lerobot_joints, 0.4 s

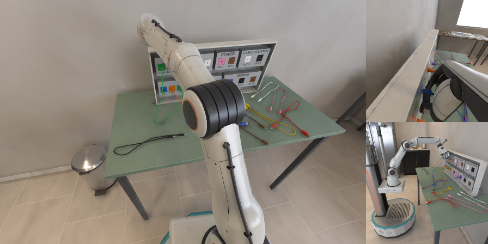R joints -20 28 60 -72 95 93, 789 85 225, 49 5 -87, 5 -100 -3, 0, tips 25 51 154, 26 81 157, 9 64 89, -15 62 79, -31 60 72. Torso joints 313. Base. Camera 23 149 583, 71 -7 -70, -10 -100 0
{"j1.pos": -19.6, "j2.pos": 28.4, "j3.pos": 60.0, "j4.pos": -71.7, "j5.pos": 94.6, "j6.pos": 92.8, "grip.pos": 0, "thumb_x.pos": 24.6, "thumb_y.pos": 50.8, "thumb_z.pos": 154.3, "index_x.pos": 25.7, "index_y.pos": 80.6, "index_z.pos": 156.8, "middle_x.pos": 9.1, "middle_y.pos": 64.0, "middle_z.pos": 89.1, "ring_x.pos": -14.8, "ring_y.pos": 61.7, "ring_z.pos": 79.3, "little_x.pos": -31.2, "little_y.pos": 60.0, "little_z.pos": 71.9, "t1.pos": 312.5, "forward.pos": 0.0, "left.pos": 0.0, "turn_left.pos": 0.0}

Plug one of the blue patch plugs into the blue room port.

{"j1.pos": -19.5, "j2.pos": 28.9, "j3.pos": 59.2, "j4.pos": -71.7, "j5.pos": 94.7, "j6.pos": 92.5, "grip.pos": 0, "thumb_x.pos": 30.2, "thumb_y.pos": 80.9, "thumb_z.pos": 137.1, "index_x.pos": 32.7, "index_y.pos": 51.7, "index_z.pos": 136.8, "middle_x.pos": 9.1, "middle_y.pos": 64.0, "middle_z.pos": 88.7, "ring_x.pos": -14.3, "ring_y.pos": 62.1, "ring_z.pos": 78.9, "little_x.pos": -30.4, "little_y.pos": 59.9, "little_z.pos": 72.2, "t1.pos": 312.5, "forward.pos": 0.0, "left.pos": -0.1, "turn_left.pos": 0.0}
